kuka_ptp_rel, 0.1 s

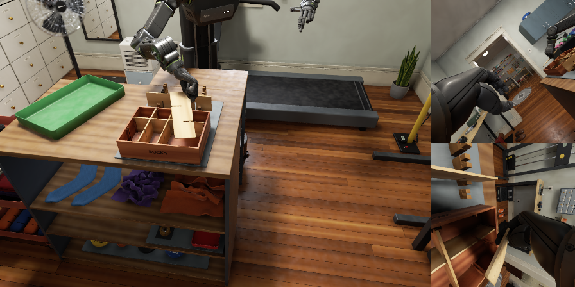R joints 45 49 -21 74 66 -70 -83, 637 -429 723, 50 -39 -77, 37 90 -22, 0, tips 1 58 93, 17 32 100, 6 39 103, -9 36 47, -18 36 42. L joints 120 77 -133 118 31 12 57, 517 200 832, 46 -53 -71, -47 53 -70, 20, tips 13 -23 104, 19 -55 106, 6 -55 105, -8 -34 55, -18 -33 50. Torso joints 756. Base. Camera 1516 -810 1320, -67 37 -64, 50 86 -2

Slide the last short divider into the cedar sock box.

R: PTP_REL {A1 0.48, A2 1.49, A3 -1.52, A4 1.80, A5 1.12, A6 0.14, A7 1.83}
L: PTP_REL {A1 -4.55, A2 -0.39, A3 4.19, A4 0.01, A5 3.32, A6 0.11, A7 -3.22}
L: GRIP(20.0)
